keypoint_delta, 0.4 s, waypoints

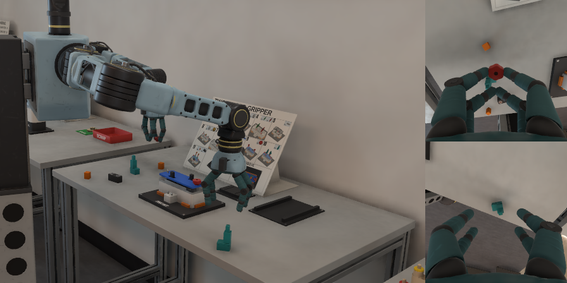R 52 474 1259, -2 100 -2, 92 1 -39, 70, tips 18 -44 131, 19 42 132, -19 42 132, -19 -42 132. L -201 470 1873, 0 100 0, 52 0 -85, 20, tips 19 18 130, 19 -18 131, -19 -6 127, -19 5 127. Base. Camera 1422, 1 25 97, 100 -4 0

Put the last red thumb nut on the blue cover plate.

R530514628505498544452498436t500493500i500509499m500509499r500491499 L550500375495500514507500484t500487495i500523490m500508496r500493496 B500500500
